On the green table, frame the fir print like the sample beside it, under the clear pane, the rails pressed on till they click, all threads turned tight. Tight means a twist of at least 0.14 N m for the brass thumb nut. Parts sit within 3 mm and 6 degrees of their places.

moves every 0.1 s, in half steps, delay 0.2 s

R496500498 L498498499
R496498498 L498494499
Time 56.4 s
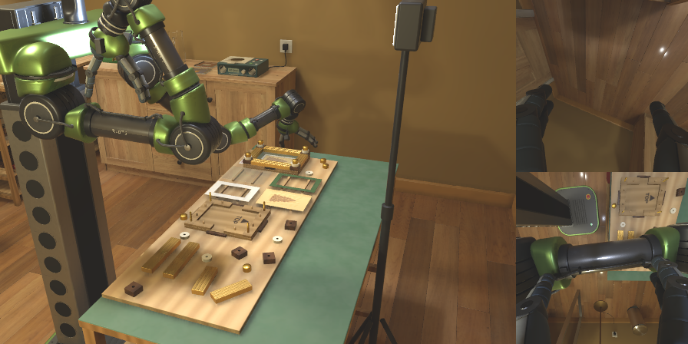C525 R418581533500600500596500471126t500425646i512574647m488574647e464605520 L547699730542588523412533533126t500575645i512426647m488426647e463665677

R496490498e500494500 L498488499e502490501
R496480498e500484500 L498478499e502480501
R496468498e500472500 L498466499e500466500
R496456498e500460500 L496454498e500454500
R496446498e500448500 L496442498e502446501
R496434498e500438500 L496432498e502442501
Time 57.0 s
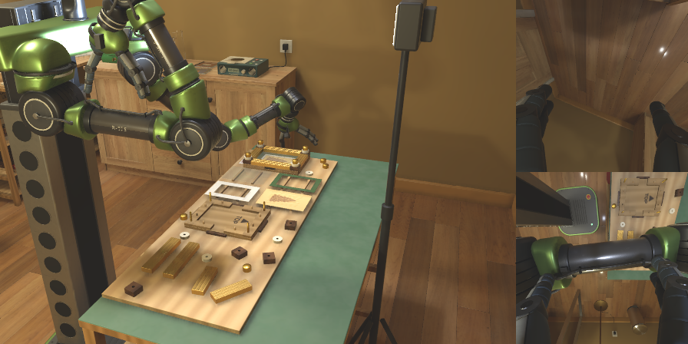C525 R418578533500600500596500471126t500425646i512574647m488574647e465602520 L548695730542588523412533533126t500575645i512426647m488426647e463663677

R496434498e500436500 L498432499e504440502
R496436498e500440500 L498434499e504440502
R496442498e500446500 L498440499e502440501
R496440498e500444500 L498438499e503440499
R496442498e500446500 L498440499e503440499
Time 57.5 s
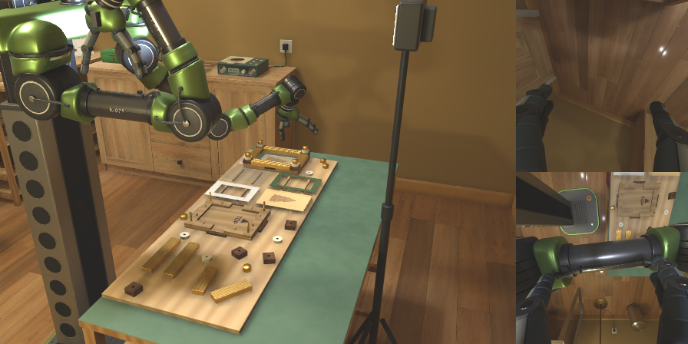C525 R418566533500600500596500471126t500425646i512574647m488574647e465591520 L547683730542588523412533533126t500575645i512426647m488426647e463652677

R496440498e500444500 L496438498e503440499
R496442498e500448500 L496440498e501440498
R497442497e500446500 L496438498e501440498
R497444497e500448500 L498440499e503440499
R497442497e500444500 L498438499e503440499
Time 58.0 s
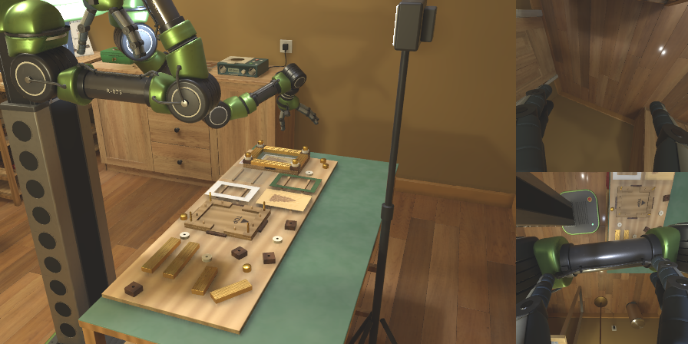C525 R418554533500600500596500471126t500425646i512574647m488574647e465579520 L547672730542588523412533533126t500575645i512426647m488426647e463641677

R496442498e500446500 L498440499e503440499
R496440498e500444500 L498438499e503440499
R496442498e500446500 L496440498e503442499
R496444498e500448500 L496442498e503442499
R496444498e500448500 L496442498e503442499
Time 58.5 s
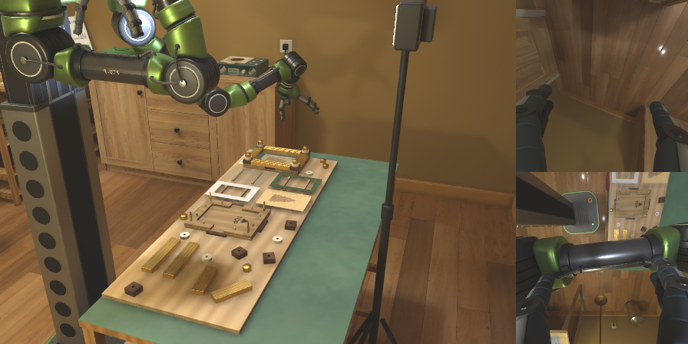C525 R418543533500600500596500471126t500425646i512574647m488574647e465568520 L547661730542588523412533533126t500575645i512426647m488426647e463630677

R496444498e500448500 L498442499e503442499
R496446498e499450502 L498444499e503442499
R496444498e500448500 L498442499e503442499
R496444498e500448500 L498442499e503442499
R496444498e500448500 L496442498e503442499
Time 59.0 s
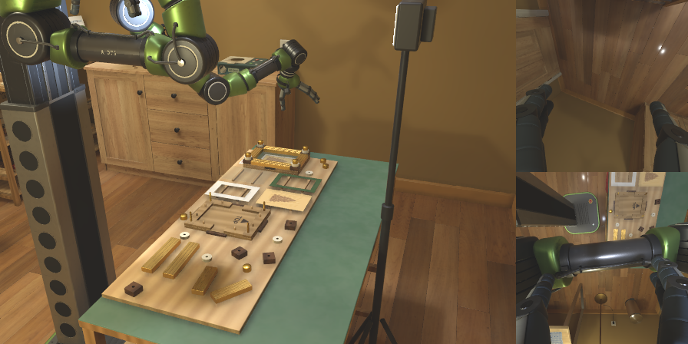C525 R418532533500600500596500471126t500425646i512574647m488574647e465557520 L547650730542588523412533533126t500575645i512426647m488426647e463619677

R496444498e500448500 L496442498e503442499
R496444498e500448500 L497440497e503442499
R496444498e500448500 L497442497e503442499
R496450498e500454500 L499446497e501442498
R496458498e497462501 L498456499e501446498
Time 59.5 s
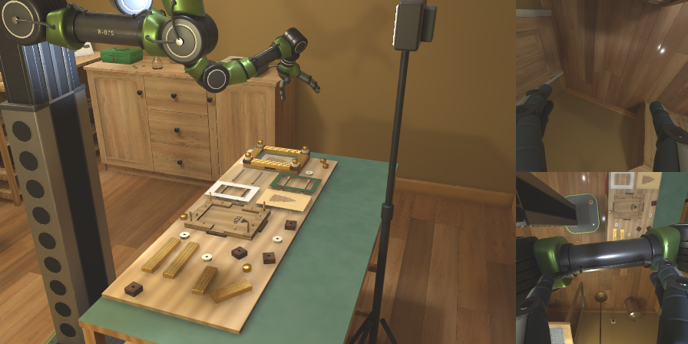C525 R418521533500600500596500471126t500425646i512574647m488574647e465546520 L547639730542588523412533533126t500575645i512426647m488426647e463608677

R496470498 L498468499e500458500
L496480498
hold
hold
hold
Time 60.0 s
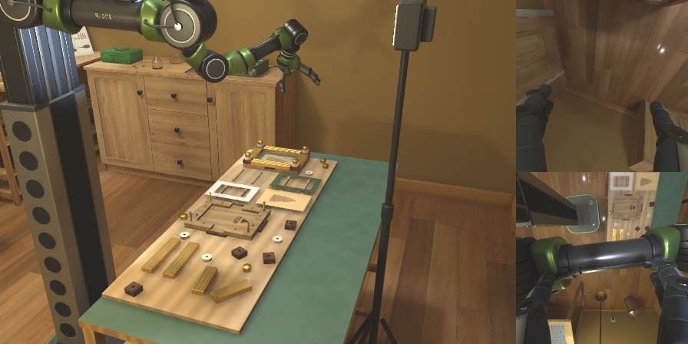C525 R418515534500600500596500471126t500425646i512574647m488574647e465539520 L547633730542588523412533533126t500575645i512426647m488426647e463599677

hold
R496494494504500517500 L505496487498496495500
R496488490507502535500 L514498473496492490500
R503480484510502559500 L523500456493486482500
R509474478513502577500 L530502443490480478500
R521470470516502596500 L537502427485476474500
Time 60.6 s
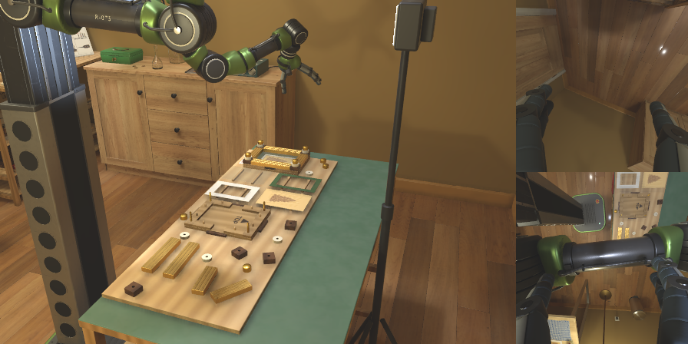C525 R418514533490599502595510471126t500425646i512574647m488574647e464541520 L549633728544587523412536530126t500575645i512426647m488426647e463599676

R533466464518500607500 L541502413482470471500
R546464459519500614500 L539504393475462468500
R557464452518496616500 L535506376470456468500
R566464446519494619500 L531506361463452469500
R573466440519490619500 L526508352460448472500
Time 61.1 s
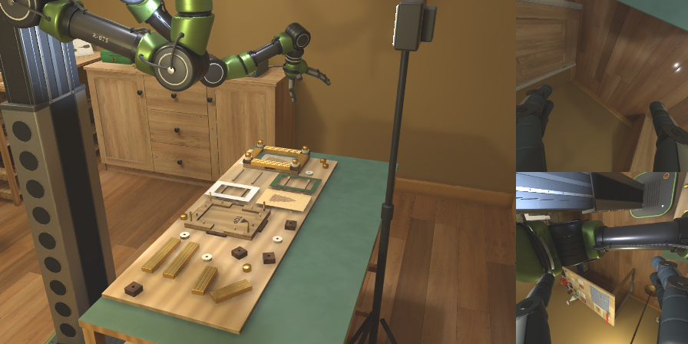C525 R422507528431572512568569475126t500425646i512574647m488574647e459561520 L557634713555580524416554509126t500575645i512426647m488426647e462601671

R583472431519486619500 L513510347455446479500
R593476424519482619500 L499512343452446486500
R598480418520476617500 L484514343450448494500
R599482414520470617500 L474512346452448501500
R598486411522464613500 L463514347451450508500
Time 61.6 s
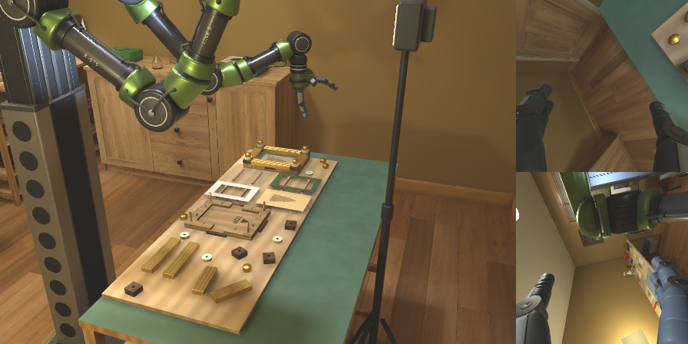C525 R437499515401499510498599489126t500425646i512574647m488574647e446585523 L561636684559578522431563465126t500575645i512426647m488426647e459605663

R599494409524460612500 L455514351453452513500
R603510411528456609500 L444512355455456518500
R607526413532452609500 L436510360458460523500
R610552419535450606500 L431508366458464528500
R612576426541450604500 L427506374462468529500
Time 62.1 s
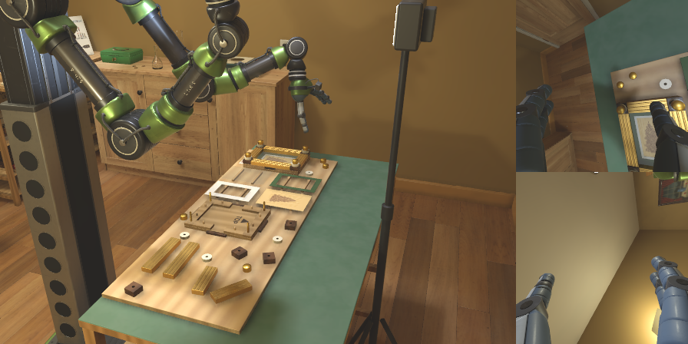C525 R458496497429432482431573493126t500425646i512574647m488574647e427604527 L553639655548587515445542428126t500575645i512426647m488426647e454609655

R609606438544452601500 L428504387465472531500
R604630450545452599500 L431500401472478530500
R588654466547454594500 L439498418478482527500
R573670481549458590500 L446498432481486525500
R558682492551462585500 L454496446485488520500
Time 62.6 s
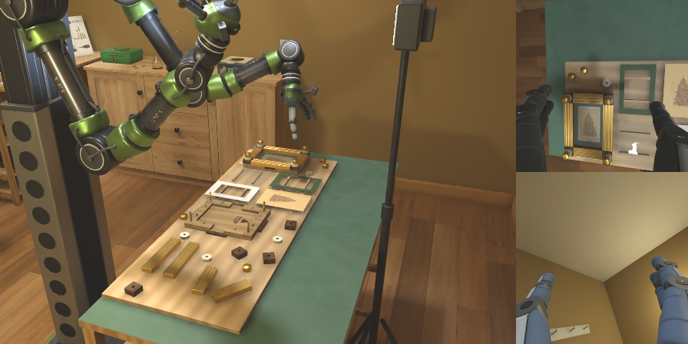C525 R482513483497415447404517478126t500425646i512574647m488574647e406616533 L539640632528596501456514411126t500575645i512426647m488426647e450612650

R546686498553466581500 L461496458487492516500
R538688503552468576500 L475496472
R534688508554468573500 L485498485
R531690509557470570500
R528690512561474567500
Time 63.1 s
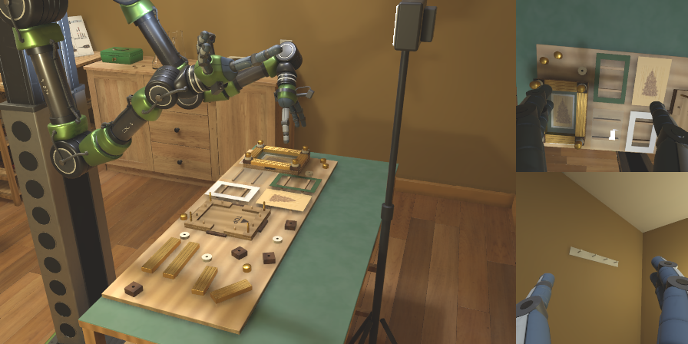C525 R494549481551451430414478453126t500425646i512574647m488574647e387622540 L532640622517598494461501408126t500575645i512426647m488426647e447613648

R523690512563476566500
R520690515566480565500
R513688516570482566500
R506688522575486569500
R491682527579488575500
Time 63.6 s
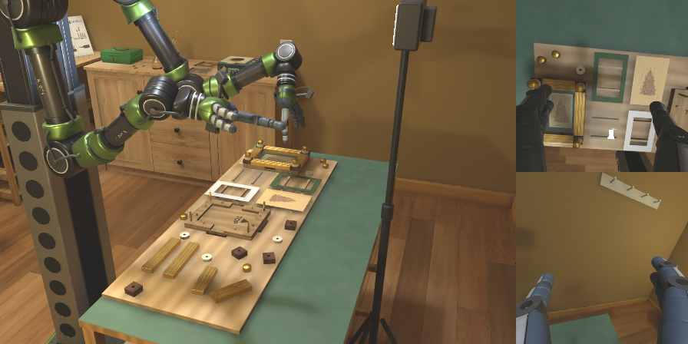C525 R500584483572502431435469431126t500425646i512574647m488574647e382622542 L531640621517598493461500408126t500575645i512426647m488426647e447613648

R475674533582490578500
R457658536580492582500
R441638538575492584500
R429610535568494581500
R423584533559494575500
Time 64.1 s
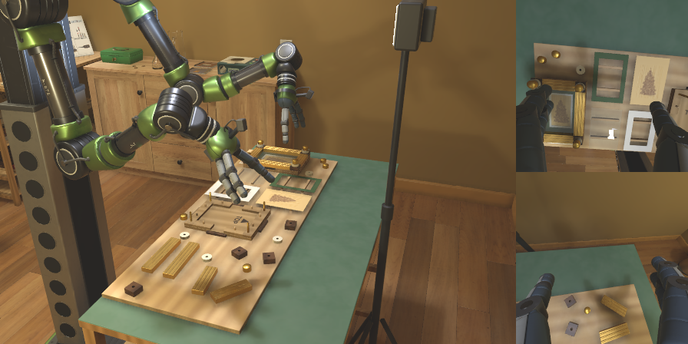C525 R497624489557572459455485412126t500425646i512574647m488574647e390621536 L531640621517598493461500408126t500575645i512426647m488426647e447613648

R428558526549496564500
R438536519536496552500
R456518512522498535500
hold
hold
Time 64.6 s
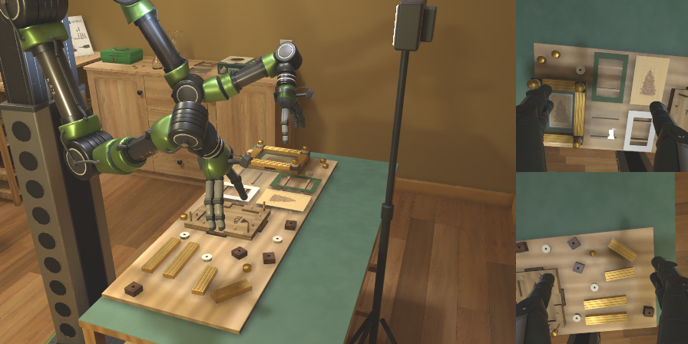C525 R484639495518598491461499408126t500425646i512574647m488574647e399618529 L531640621517598493461500408126t500575645i512426647m488426647e447613648

hold
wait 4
R497500503 L497498501
hold
hold
hold
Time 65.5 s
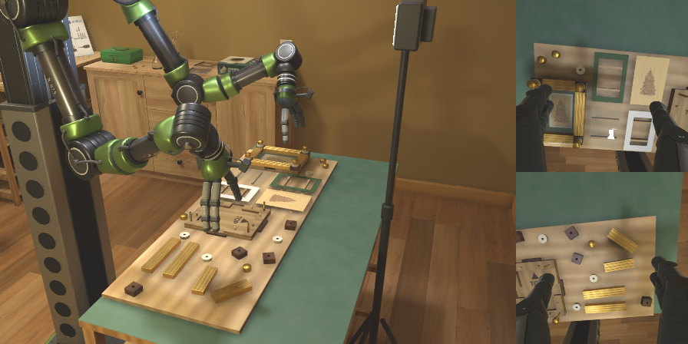C525 R481640496513599494462500408126t500425646i512574647m488574647e401617527 L531640621517598493461500408126t500575645i512426647m488426647e447613648

L497498501
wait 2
R500494500 L497494501
R497480501e503480497 L497482501e503480499
R497466501e503466497 L497468501e503466499
R497458501e501456498 L497458501e503456499
R497468501e501464498 L497466501e503464499
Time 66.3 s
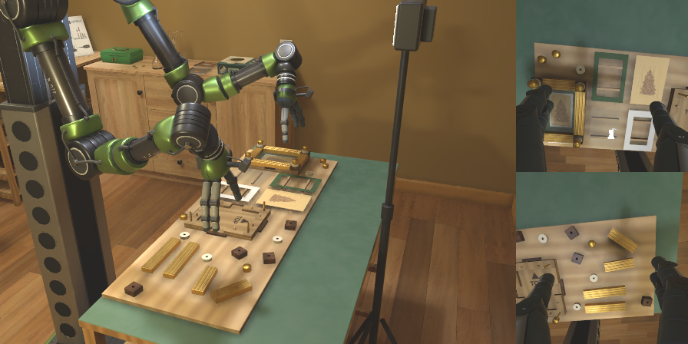C525 R481639496513599494462500408126t500425646i512574647m488574647e401617527 L531639622516598493461500408126t500575645i512426647m488426647e447613648

hold
hold
hold
hold
hold
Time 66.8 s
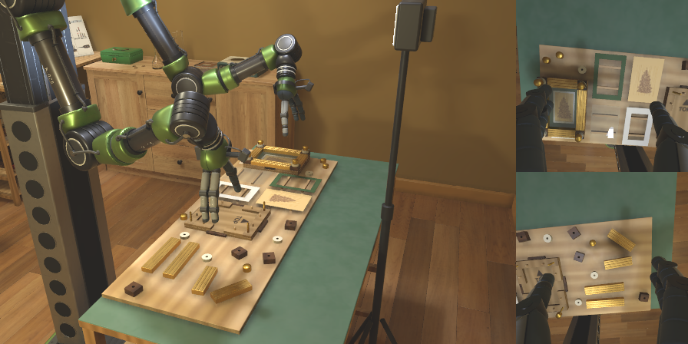C525 R481634496513599494462500408126t500425646i512574647m488574647e401611528 L531634622517598493461500408126t500575645i512426647m488426647e447607648

hold
L491502475501498503500t500496500i500504500m500504500
L486508446503498508500t500488500i500512500m500512500
L480514404505498513500t500489504i500508503m500508503
L474522376506500516500t500499500i500501500m500501500
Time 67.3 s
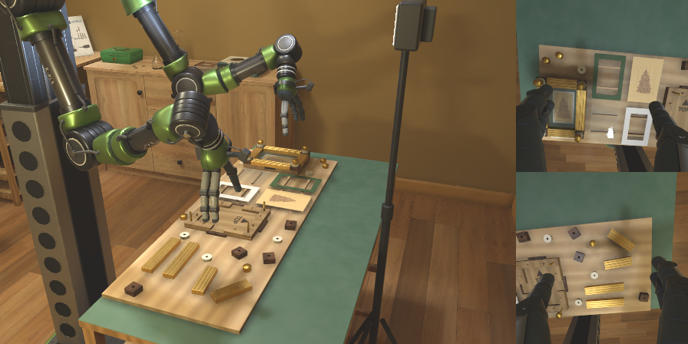C525 R481634496513599494462500408126t500425646i512574647m488574647e401611528 L531634620516598494462500408126t500573646i512429647m488429647e447607648

L470538361507500518500t500498500i500501500m500501500
L468558360507500520500t500481501i500516501m500516501
L471588379506500518500t500501499i500500499m500500499
L476614403503500512500t500502499i500498499m500498499
L482634434501500507500t500487499i500510500m500510500
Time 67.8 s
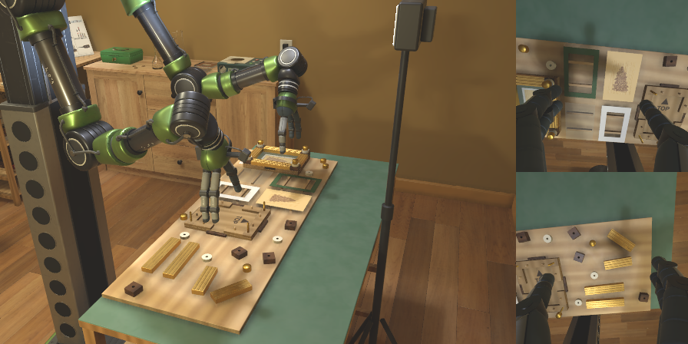C525 R481634496513599494462500408126t500425646i512574647m488574647e401611528 L526641597504600499462500407098t500557648i512442649m488442649e449605639

L487644458t500502498i500499499m500499499
L490632476t500493500i500506500m500506500
L494608489t500510498i500493498m500493498
L495568496i500495499m500495499
L497536501
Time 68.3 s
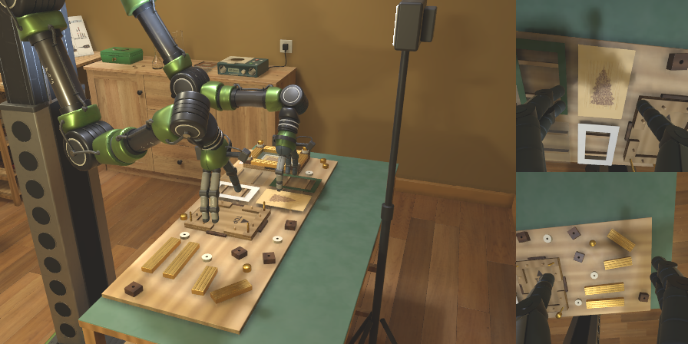C525 R481634496513599494462500408126t500425646i512574647m488574647e401611528 L523666585499600500462500407096t500556647i512443648m488443648e450604634

hold
hold
hold
hold
L499520502
L499540502
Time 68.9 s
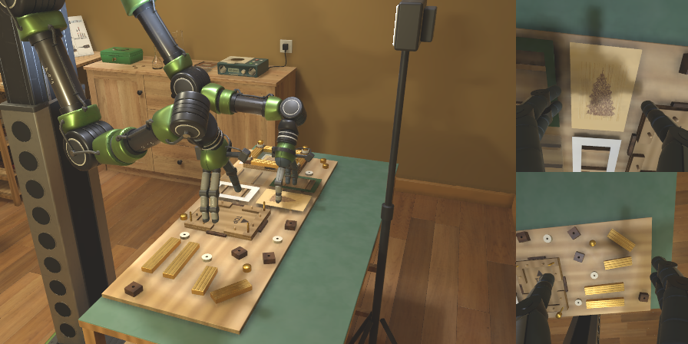C525 R481634496513599494462500408126t500425646i512574647m488574647e401611528 L523673585500600500462500407108t500563645i512438647m488438647e450604633

L499552502
L499546502
L497532503
hold
hold
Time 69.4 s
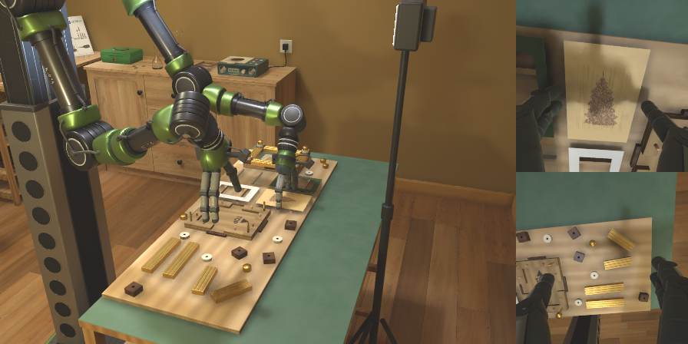C525 R481634496513599494462500408126t500425646i512574647m488574647e401611528 L523680585500600500462500407108t500563645i512438647m488438647e452602633

hold
hold
L497500503
L497498501t500495500i500504500m500504500
L497496501i500505500m500505500
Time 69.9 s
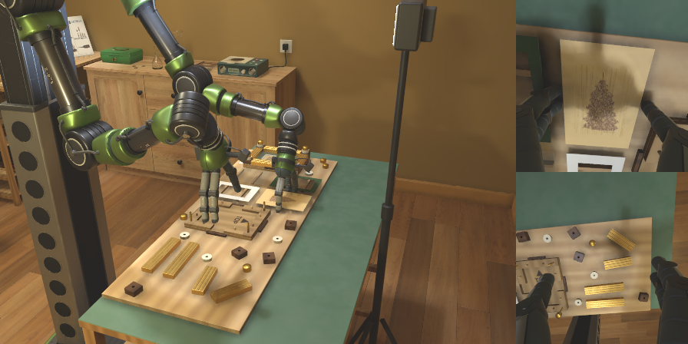C525 R481634496513599494462500408126t500425646i512574647m488574647e401611528 L523681585500600501462501407108t500563645i512437647m488437647e452602632

Lt500494500
Lt500494500i500506500m500506500
L497498501500500500500t500499500i500506500m500506500
Lt500497501i500502501m500502501
Lt500493501i500503501m500503501
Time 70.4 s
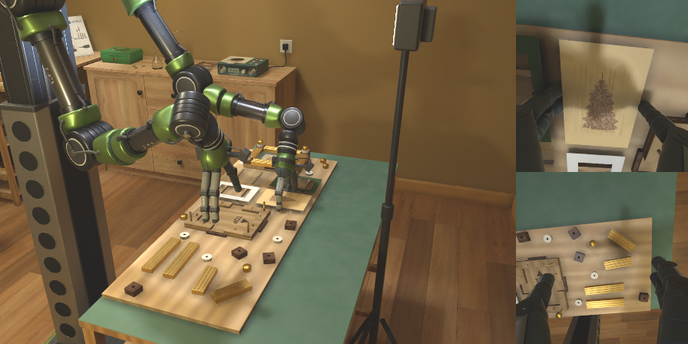C525 R481634496513599494462500408126t500425646i512574647m488574647e401611528 L523681585500600500462500407099t500558645i512442646m488442646e452602632

Lt500491501
L497494501i500505501m500505501
L497472501t500494501
L490446498
L468420482499500497500
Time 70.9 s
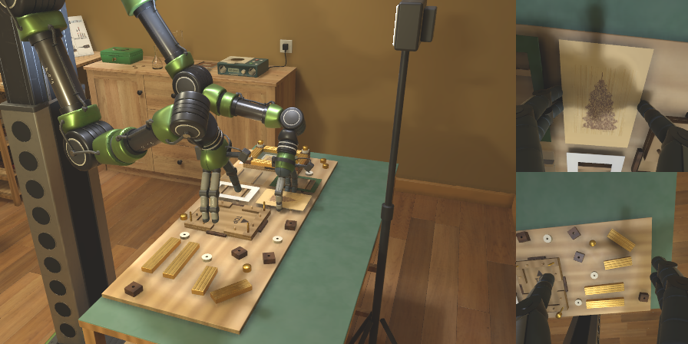C525 R481634496513599494462500408126t500425646i512574647m488574647e401611528 L523681584500600500462500407098t500557645i512441647m488441647e452602632

L437410465500500496500
L401428441501500492500
L372456424499500491500
L354482414500500489500
L348496412500500489500
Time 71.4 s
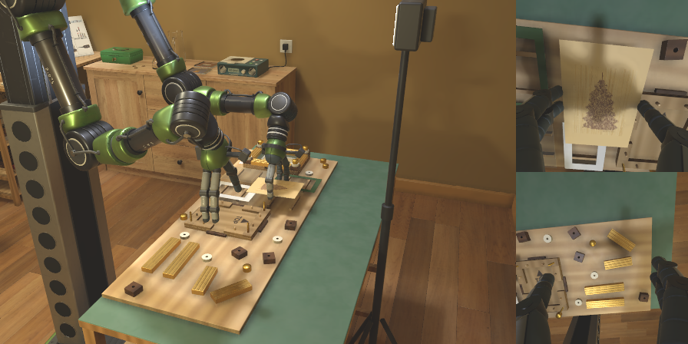C525 R481634496513599494462500408126t500425646i512574647m488574647e401611528 L513667579503600500462501407098t500557646i512442647m488442647e443607634

L354510414500500489500
L364524421499500491500
L399544442499500493500
L435554464
L469546485
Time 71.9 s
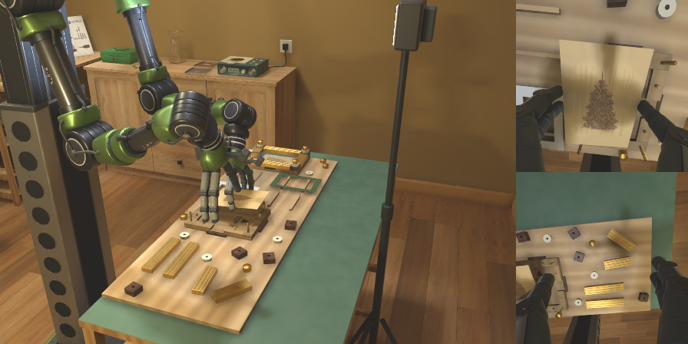C525 R481634496513599494462500408126t500425646i512574647m488574647e401611528 L486668562510599501463505407098t500557646i512442647m488442647e424613636

hold
L496512500
hold
hold
hold
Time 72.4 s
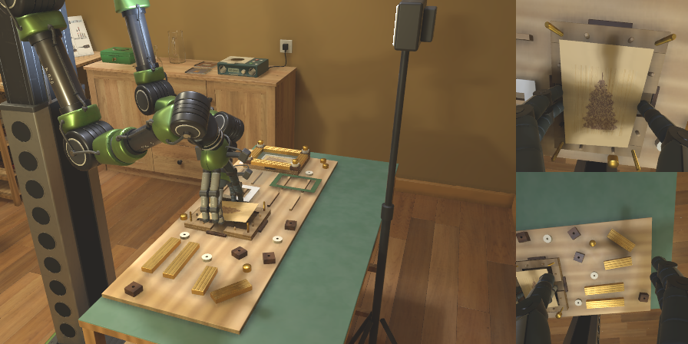C525 R481634496513599494462500408126t500425646i512574647m488574647e401611528 L480675559511599501463505407098t500557646i512442647m488442647e420614637

L499500502
L500504500499500502500
L500508500
L500512500
L497510501
L495506502
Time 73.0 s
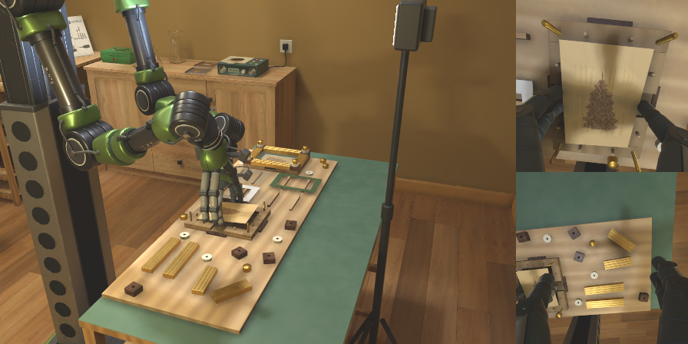C525 R481634496513599494462500408126t500425646i512574647m488574647e401611528 L480676558511599500462504407098t500557646i512442647m488442647e420614636

L495506502
L494508504
hold
hold
hold
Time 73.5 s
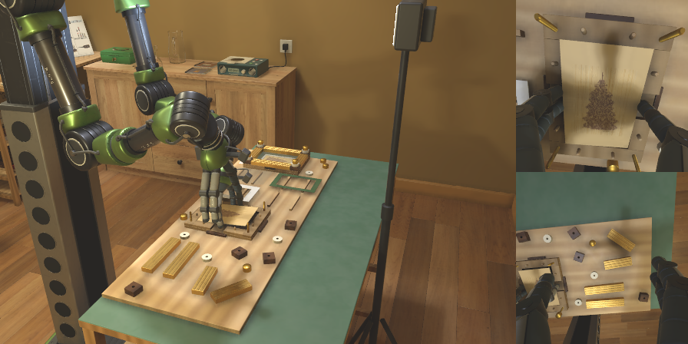C525 R481634496513599494462500408126t500425646i512574647m488574647e401611528 L480678559511599500462504407098t500557646i512442647m488442647e420614636

Lt500495500i500504500m500504500
Lt500498500i500501500m500501500
Lt500501500i500499500m500499500
Lt500502500i500498500m500498500
Lt500503500i500497500m500497500
Lt500503500i500497500m500497500
Lt500504500i500498500m500498500
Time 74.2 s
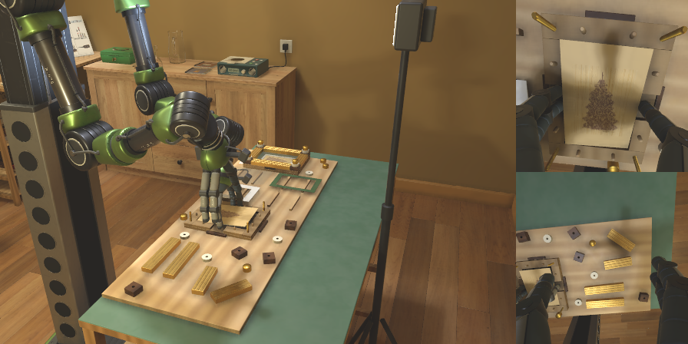C525 R481634496513599494462500408126t500425646i512574647m488574647e401611528 L480678559510599500462504407101t500558645i512440647m488440647e420614637

hold
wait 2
L500478506
L501456518
L503446555501500503500
L505450600500500506500
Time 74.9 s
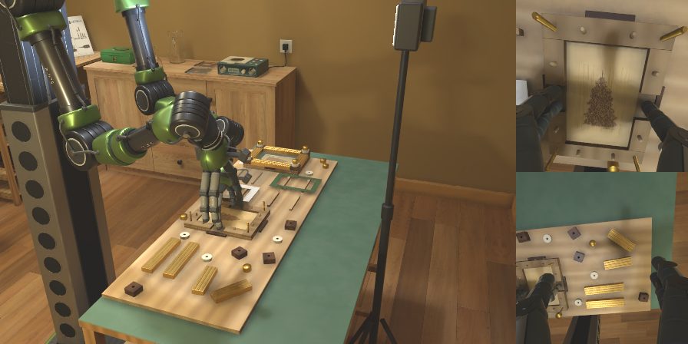C525 R481634496513599494462500408126t500425646i512574647m488574647e401611528 L480678559510599500462504407108t500563645i512438647m488438647e420614637

L507466638500500511500
L508478660499500513500
L509492664499500513500
L507502657501500513500
L505516628
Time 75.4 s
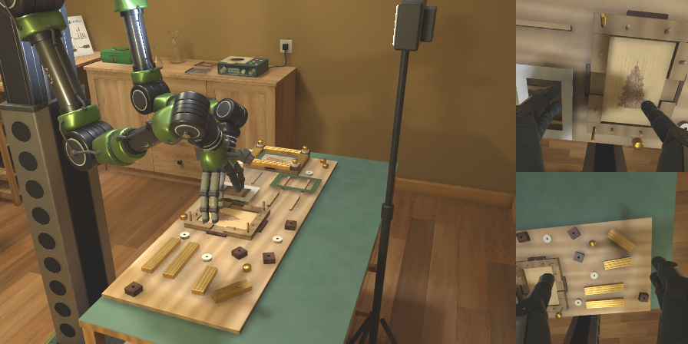C525 R481634496513599494462500408126t500425646i512574647m488574647e401611528 L481670576506600500462502407108t500563645i512438647m488438647e415616645

L503524595
L500522556501502503500
hold
hold
L498502504
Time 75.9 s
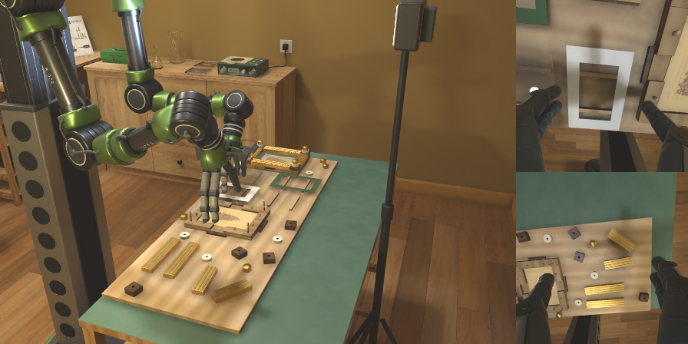C525 R481634496513599494462500408126t500425646i512574647m488574647e401611528 L482672600500600499462500407108t500563645i512438647m488438647e409616650

hold
hold
L500518500
L500538500500498500500
L500548500
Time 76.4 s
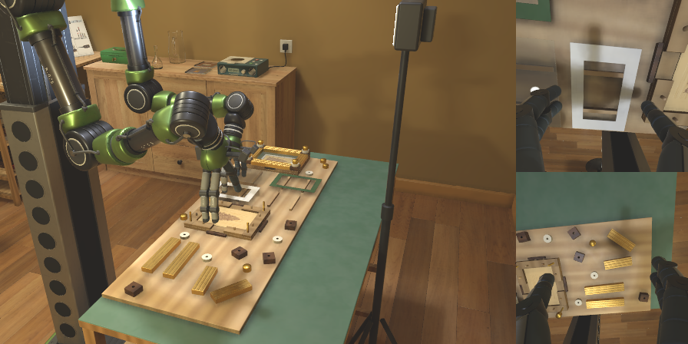C525 R481634496513599494462500408126t500425646i512574647m488574647e401611528 L482673601500600500461500408108t500563645i512438647m488438647e409616650

L500544500
L497530501
Lt500495500i500504500m500504500
L497506501i500505500m500505500
Lt500495500i500505500m500505500
